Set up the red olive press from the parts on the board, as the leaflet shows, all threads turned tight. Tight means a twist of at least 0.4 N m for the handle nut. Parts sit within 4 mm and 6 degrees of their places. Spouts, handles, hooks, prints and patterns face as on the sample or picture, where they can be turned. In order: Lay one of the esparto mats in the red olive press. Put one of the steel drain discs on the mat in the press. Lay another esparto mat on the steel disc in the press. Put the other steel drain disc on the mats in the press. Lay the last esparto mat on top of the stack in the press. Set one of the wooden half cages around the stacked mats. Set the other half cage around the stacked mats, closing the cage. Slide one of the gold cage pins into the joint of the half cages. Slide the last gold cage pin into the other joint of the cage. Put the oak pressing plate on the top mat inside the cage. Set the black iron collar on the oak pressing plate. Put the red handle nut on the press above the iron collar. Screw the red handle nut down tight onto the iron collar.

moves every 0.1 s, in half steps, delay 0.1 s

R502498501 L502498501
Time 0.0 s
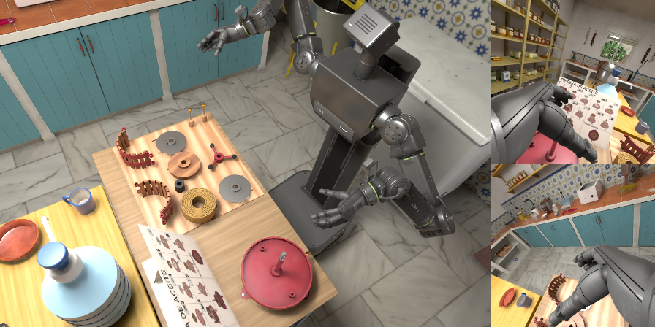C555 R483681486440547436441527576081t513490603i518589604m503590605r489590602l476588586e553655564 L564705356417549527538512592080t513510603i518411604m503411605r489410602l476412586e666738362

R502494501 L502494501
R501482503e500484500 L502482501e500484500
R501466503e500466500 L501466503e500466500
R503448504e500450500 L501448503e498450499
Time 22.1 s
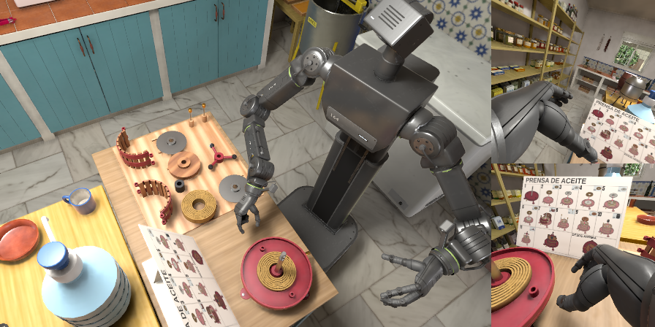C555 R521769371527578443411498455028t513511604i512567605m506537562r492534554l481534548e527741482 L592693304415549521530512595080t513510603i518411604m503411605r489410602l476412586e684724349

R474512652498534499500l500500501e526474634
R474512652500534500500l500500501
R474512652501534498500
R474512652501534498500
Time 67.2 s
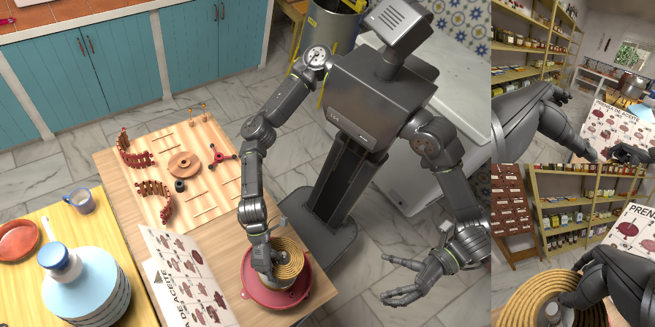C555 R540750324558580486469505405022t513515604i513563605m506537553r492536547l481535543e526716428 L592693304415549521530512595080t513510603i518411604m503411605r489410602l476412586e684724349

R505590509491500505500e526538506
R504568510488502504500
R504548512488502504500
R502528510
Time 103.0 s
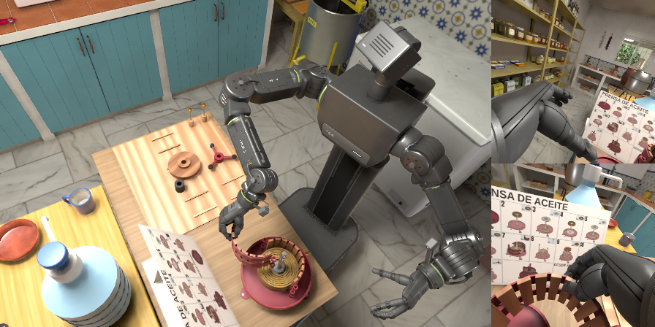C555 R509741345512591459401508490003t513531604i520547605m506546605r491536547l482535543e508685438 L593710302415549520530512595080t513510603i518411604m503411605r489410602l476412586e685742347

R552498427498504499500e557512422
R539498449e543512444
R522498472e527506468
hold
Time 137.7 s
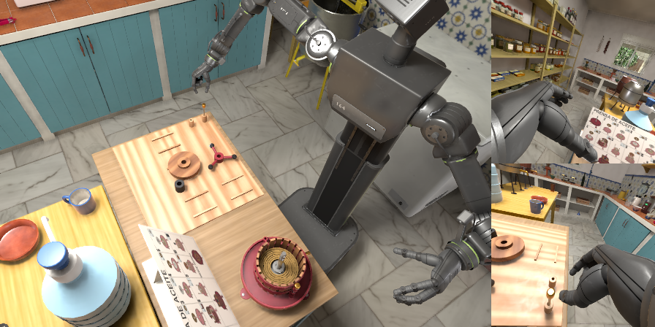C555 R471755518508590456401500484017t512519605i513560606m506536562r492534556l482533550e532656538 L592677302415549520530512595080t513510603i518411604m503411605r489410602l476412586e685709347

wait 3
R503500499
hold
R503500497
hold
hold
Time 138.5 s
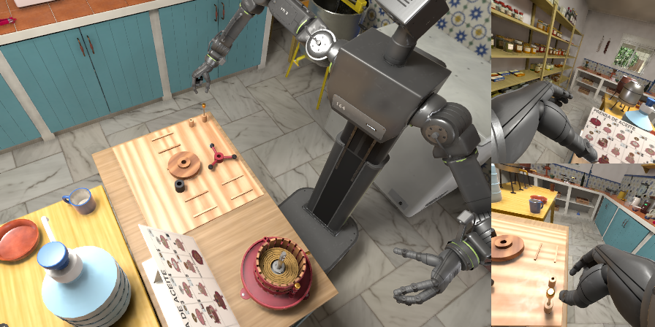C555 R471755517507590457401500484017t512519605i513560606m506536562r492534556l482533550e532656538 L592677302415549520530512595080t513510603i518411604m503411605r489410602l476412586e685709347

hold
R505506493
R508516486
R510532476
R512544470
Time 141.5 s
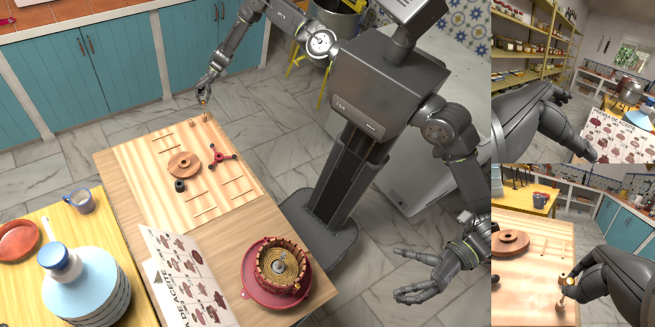C555 R473762511507590457401500484004t512527604i513550606m506537557r492534551l482533546e531660537 L592678302415549520530512595080t513510603i518411604m503411605r489410602l476412586e685709347

R534430413500484500500
R542450385500480500500
R548466370498478499500m500501499r500501499l500501499
R552474366498478499500
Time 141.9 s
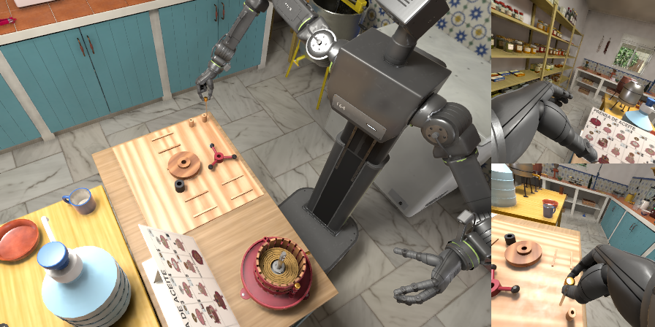C555 R478750500510590458402501478004t512527604i513550606m506537554r492534549l482533544e536652539 L593677302415549520530512595080t513510603i518411604m503411605r489410602l476412586e685709347

R553476362498476499500
R553478362498476499500
R553478362497476501500r499501499l500501499
R553478362499476502500e484548498
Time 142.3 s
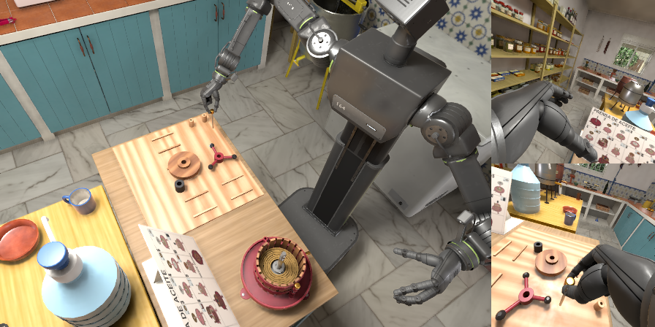C555 R486746479516590459406501466004t512527604i513550606m506538553r492535548l482534543e538654541 L592678302415549520530512595080t513510603i518411604m503411605r489410602l476412586e685709347

R553478362499476502500e466546483
R553476362500478500500
R553478364500478500500
R553478364498478499500
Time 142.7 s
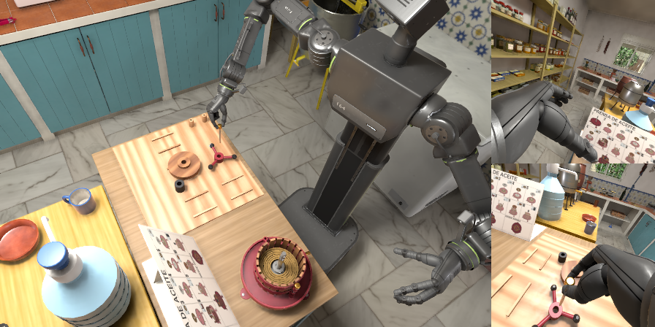C555 R494743456521590461411501454004t512527604i513550606m506538553r491535547l482535543e534662539 L593678302415549520530512595080t513510603i518411604m503411605r489410602l476412586e685709347

R553478364498478499500
R553478364497478501500
R553476364499478502500
R553476364499476502500
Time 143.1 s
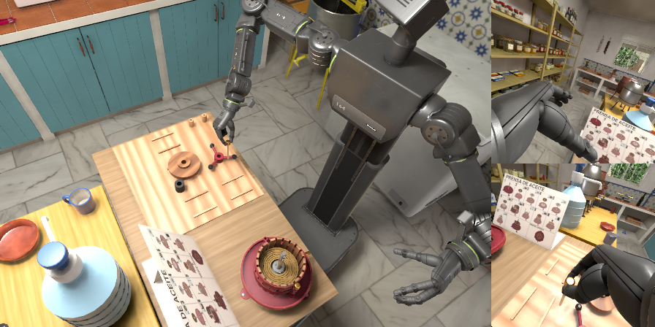C555 R502740434525590464417501444004t512527604i513550606m506538553r491535547l482535543e522668530 L592678302415549520530512595080t513510603i518411604m503411605r489410602l476412586e685709347

R553476364500476500500
R553478364500478500500e425526378
R553478364498478499500e432518372
R553478364497478501500e440510362
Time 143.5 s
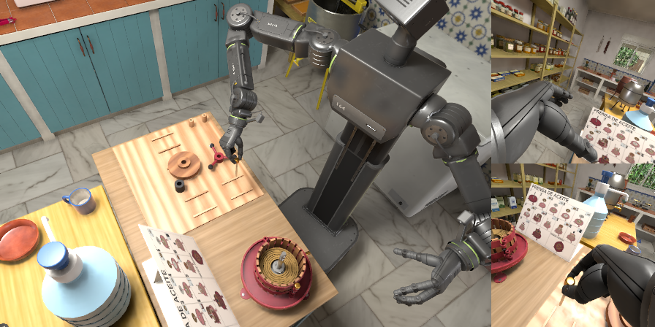C555 R510737412530590468425501434004t512527604i513550606m506538553r491535547l482535543e509673514 L592678302415549520530512595080t513510603i518411604m503411605r489410602l476412586e685709347

R554478365499478502500e450508360
R554478365499478502500
R554476365500478500500
R553476364498478499500t503518494r500501500
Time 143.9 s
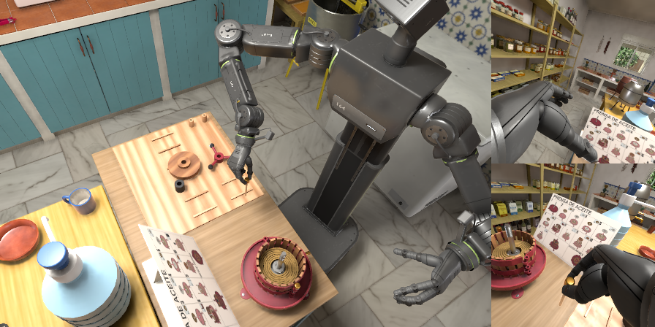C555 R518734390533590471434500425004t512527604i513550606m506538553r491535547l482535543e500675492 L592678302415549520530512595080t513510603i518411604m503411605r489410602l476412586e685709347

R550476369498478499500e494492359 L501498503
R546478379497480501500
R540482400497484501500
R532486424497488501500
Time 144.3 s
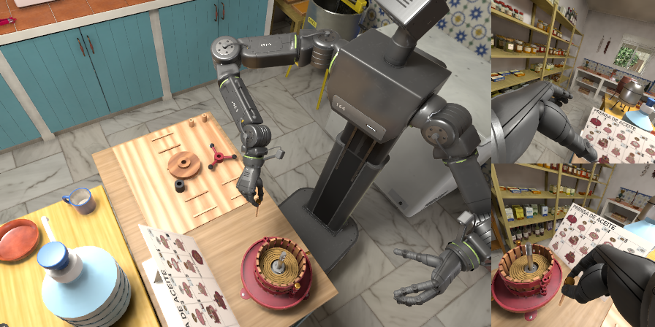C555 R526730369537590476444501417004t513527604i513550606m506538553r491536547l482535543e498674469 L592678302415549520530512595080t513510603i518411604m503411605r489410602l476412586e685709347

R520490452498492499500
R510494476
hold
hold
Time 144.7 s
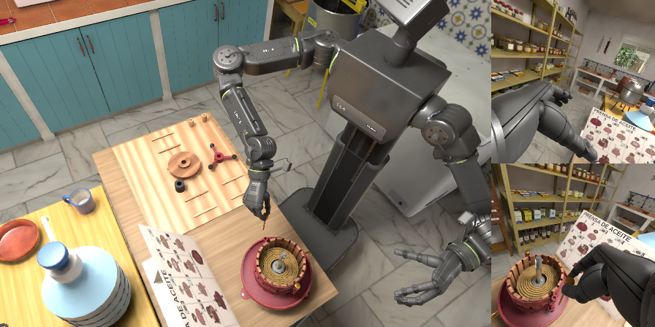C555 R531729359538590477448500414004t513527604i513550606m506538553r491536547l482535543e500674459 L593678302415549521530512595080t513510603i518411604m503411605r489410602l476412586e685709347

hold
hold
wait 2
R498500506
hold
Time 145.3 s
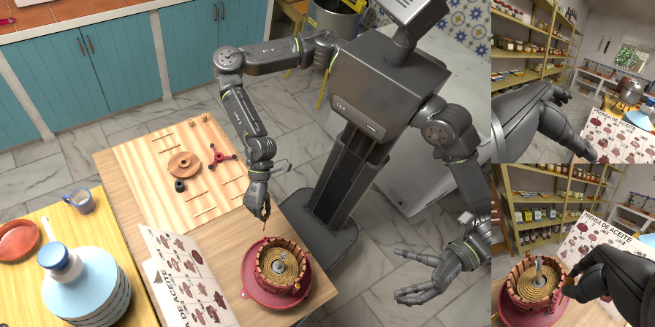C555 R531729358538590477448500414004t513527604i513550606m506538553r491536547l482535543e500674458 L593678302415549521530512595080t513510603i518411604m503411605r489410602l476412586e685709347

hold
R500498504
R500498504
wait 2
R503500503
R506500500499500502500
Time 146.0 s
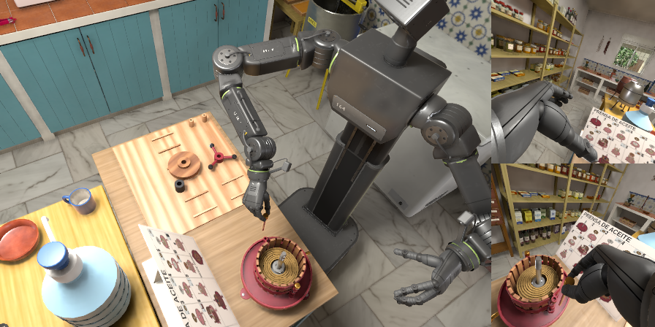C555 R530729359538590477448500414004t513527604i513550606m506538553r491536547l482535543e500674459 L593678302415549521530512595080t513510603i518411604m503411605r489410602l476412586e685709347

R511502500
R513502499
R513504499
R514504497501500503500
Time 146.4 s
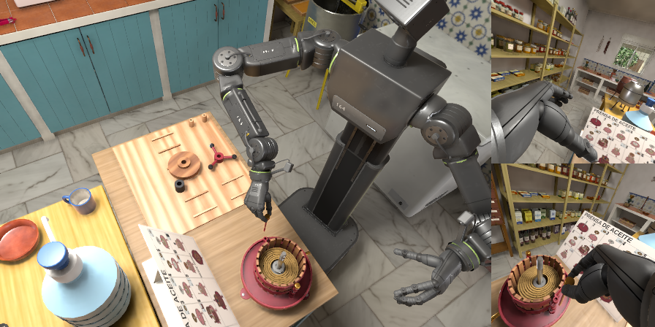C555 R532729358537590477448499414004t513527604i513550606m506538553r491536547l482535543e500674458 L593678302415549521530512595080t513510603i518411604m503411605r489410602l476412586e685709347

R514504497
R515504500
R515504500
R515504500
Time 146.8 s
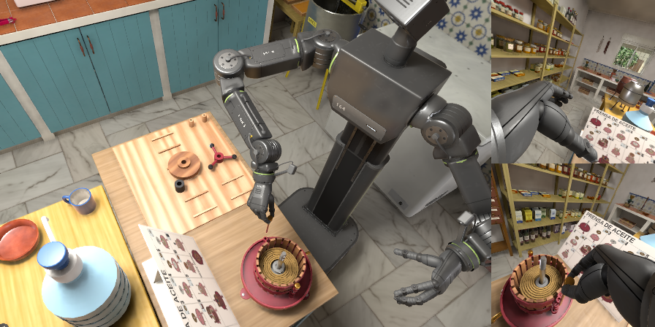C555 R534730358536590477448499414004t513527604i513550606m506538553r491536547l482535543e500675456 L593678302415549521530512595080t513510603i518411604m503411605r489410602l476412586e685709347

R513504499
R513504499499500502500
R513504499
R514504497
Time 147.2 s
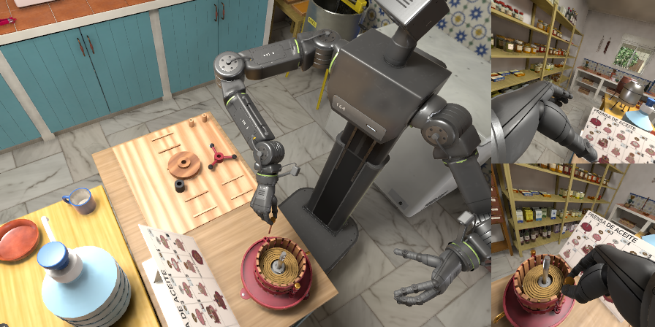C555 R536731357536590477448499414004t513527604i513550606m506538553r491536547l482535543e501677455 L593678302415549521530512595080t513510603i518411604m503411605r489410602l476412586e685709347

R512506498
R508508501
R504512502
R501512503
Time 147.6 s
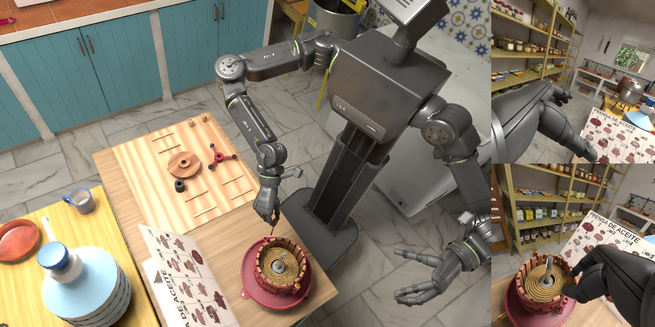C555 R538732356536591477448499414004t513527604i513550606m506538553r491536547l482535543e502678454 L593678302415549521530512595080t513510603i518411604m503411605r489410602l476412586e685709347

R500514504e502502496
R500514504
R500514504
R501514503
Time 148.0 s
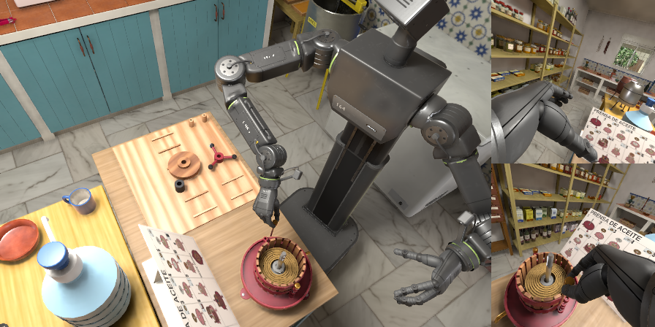C555 R538735356536591477448499414004t513527604i513550606m506538553r491536547l482535543e502679453 L593678302415549521530512595080t513510603i518411604m503411605r489410602l476412586e685709347

R501514503
R498514504
R498514504
R498514504
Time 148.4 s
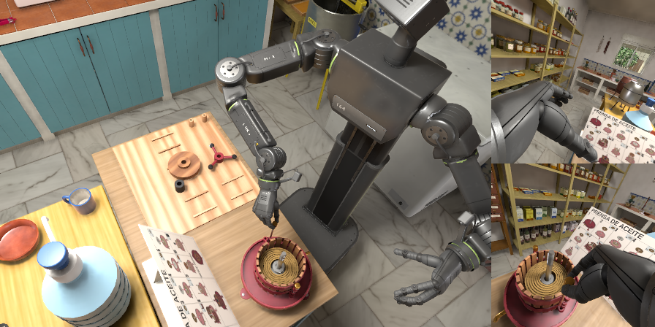C555 R538737356536591477449499414004t513527604i513550606m506538553r491536547l482535543e502680453 L593678302415549521530512595080t513510603i518411604m503411605r489410602l476412586e685709347

R499512502
R496508500
R490502498
R488500497
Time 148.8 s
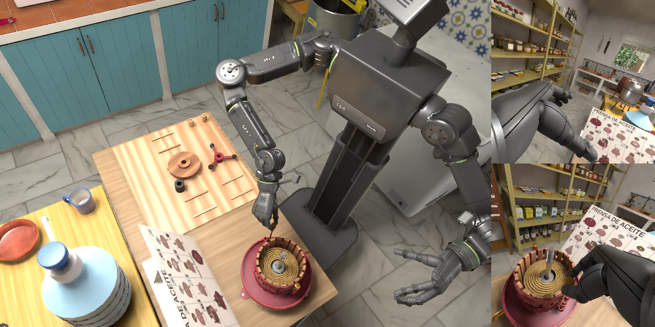C555 R537739356536591477448499414004t513527604i513550606m506538553r491536547l482535543e502681453 L593678302415549521530512595080t513510603i518411604m503411605r489410602l476412586e685709347

R486498496
R486498496
hold
R497496501
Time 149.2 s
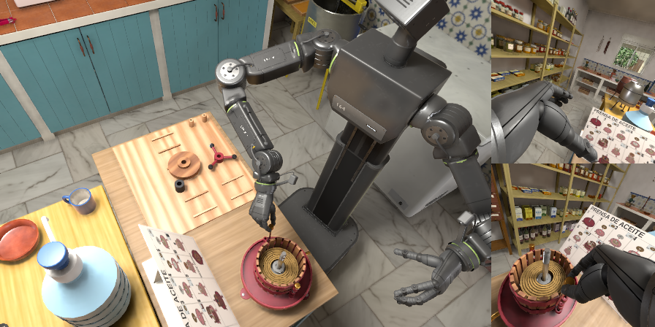C555 R535739355536591477448499414004t513527604i513550606m506538553r491536547l482535543e502681453 L593678302415549521530512595080t513510603i518411604m503411605r489410602l476412586e685709347

R505494504
R508494506
R508492508
R506490507
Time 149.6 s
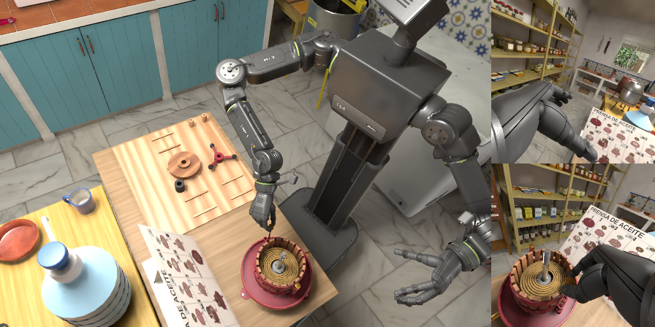C555 R536739355536591477448499414004t513527604i513550606m506538553r491536547l482535543e502681453 L593678302415549521530512595080t513510603i518411604m503411605r489410602l476412586e685709347

R502486505
R501484503
R501484503
R501484503
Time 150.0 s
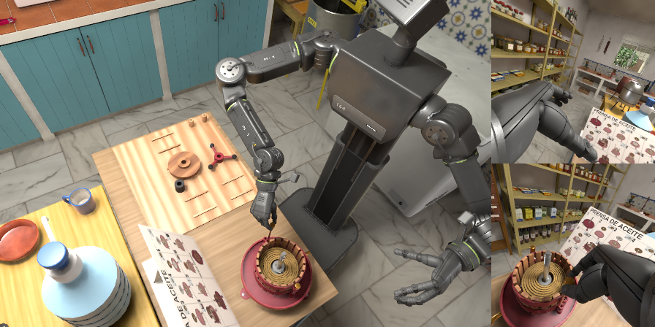C555 R536737356536591477448499414004t513527604i513550606m506538553r491536547l482535543e502680453 L593678302415549521530512595080t513510603i518411604m503411605r489410602l476412586e685709347

R500484504
R500484504
R500484504
R501484503
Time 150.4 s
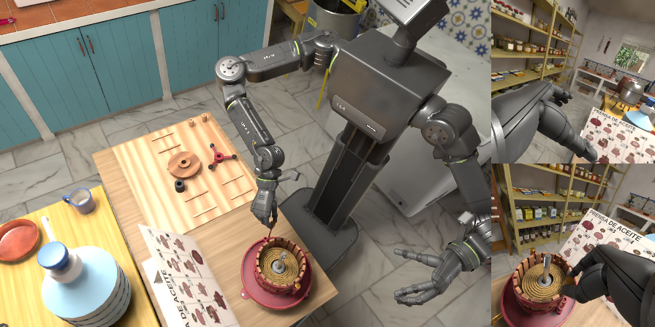C555 R536734356536591477448499414004t513527604i513550606m506538553r491536547l482535543e502679453 L593678302415549521530512595080t513510603i518411604m503411605r489410602l476412586e685709347

R499484502
R499484502
R498486504
R495488507e497484501
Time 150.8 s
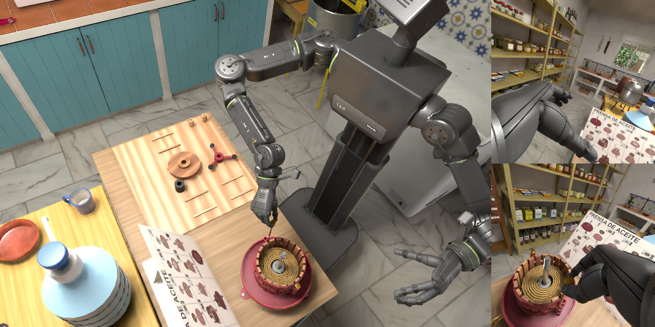C555 R536732356536591477448499414004t513527604i513550606m506538553r491536547l482535543e502678453 L593678302415549521530512595080t513510603i518411604m503411605r489410602l476412586e685709347

R492490508
R490492509
R490492509
R489494511
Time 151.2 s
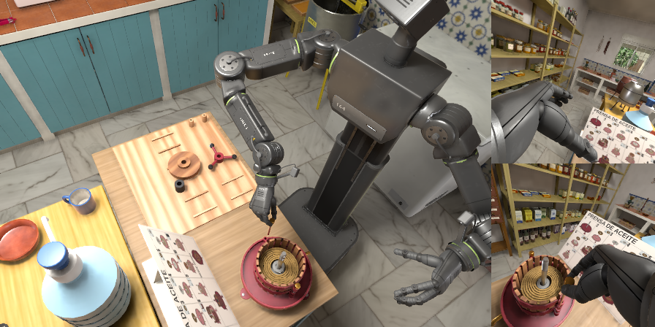C555 R535731356536591477448499414004t513527604i513550606m506538553r491536547l482535543e501676454 L593678302415549521530512595080t513510603i518411604m503411605r489410602l476412586e685709347

R489494511
R487494510
R487492510
R488492508
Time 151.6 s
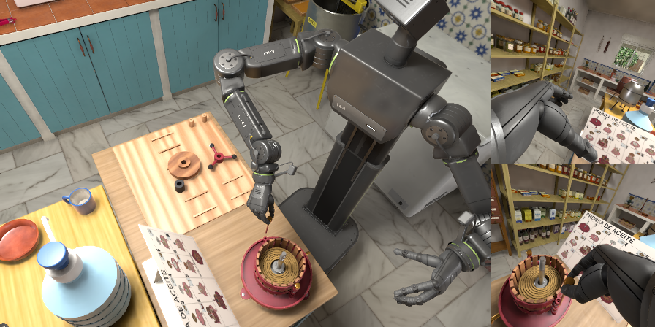C555 R533730357536591477448499414004t513527604i513550606m506538553r491536547l482535543e501675456 L593678302415549521530512595080t513510603i518411604m503411605r489410602l476412586e685709347

R490492509
R490494509
R492494510
hold
